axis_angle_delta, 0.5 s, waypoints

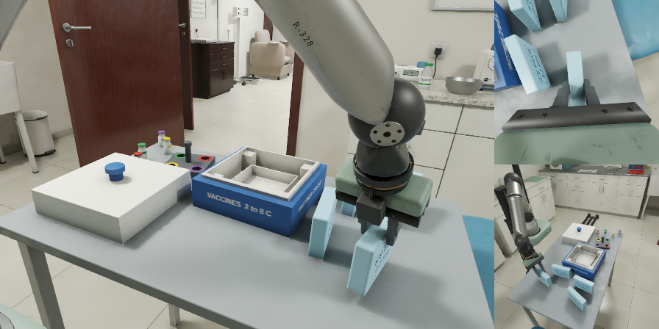R 446 -398 899, 40 -11 -91, -25 -97 0, 28. Camera -23 -378 1190, 84 37 -40, 41 -91 3

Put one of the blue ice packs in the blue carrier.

position: 1.9 4.9 7.7; rotation: 0.00 -0.02 -1.00 14.4; gripper: 0.0
